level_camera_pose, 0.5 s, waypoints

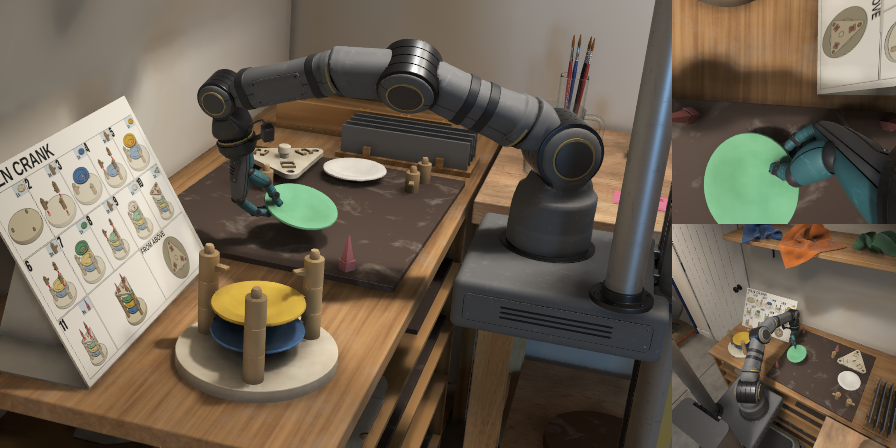R -63 646 1621, 73 57 38, -51 82 -26, 0, tips 15 36 104, 18 50 104, 4 45 105. Base. Camera 1589, 2 39 92, 100 -6 0
R484662655573557538449582474000t500500500i500500500m500500500 B500500500

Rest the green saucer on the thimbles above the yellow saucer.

R483648643582555517447584487000t499514494i499495499m500493497
